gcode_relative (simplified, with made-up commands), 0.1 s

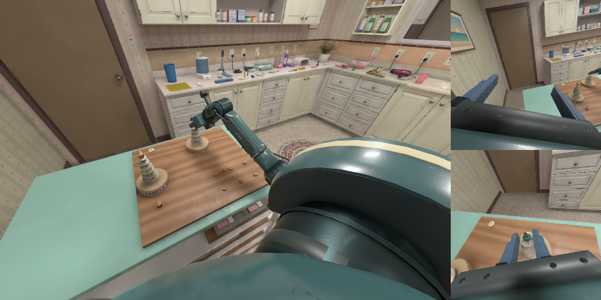R 629 -369 1011, 80 10 -60, 12 -99 0, 28. L 338 367 1315, 93 -35 -7, -35 -86 -38, 110. Base. Head -43 40. Camera 92 -58 1362, 56 -52 -64, -68 -73 0

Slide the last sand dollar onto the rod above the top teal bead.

T1 G91 G1 X-6.2 Y1.7 Z2.9 A0.0 B0.0 C0.3 S28.0
